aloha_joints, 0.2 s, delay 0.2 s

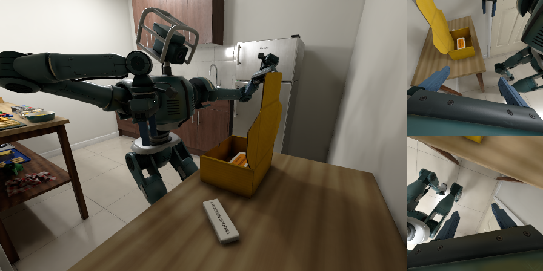R joints -1 110 25 133 -59 90 10, 285 -299 125, 2 2 -100, 63 -78 -1, 74. L joints 70 67 -32 106 -49 90 -60, 388 228 235, 6 -79 -61, -93 18 -32, 110. Torso joints 281. Base. Camera 744 -601 313, -60 73 -33, 77 63 0
[1.230, 1.170, -0.565, 1.843, -0.862, 1.572, -1.044, 1.00, -0.014, 1.924, 0.431, 2.327, -1.033, 1.579, 0.166, 0.67, 0.281, 0.000, 0.000, 0.000]

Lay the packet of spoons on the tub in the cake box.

[1.230, 1.171, -0.565, 1.843, -0.862, 1.572, -1.044, 1.00, -0.095, 2.032, 0.440, 2.260, -1.084, 1.475, 0.266, 0.67, 0.281, 0.000, 0.000, -0.002]
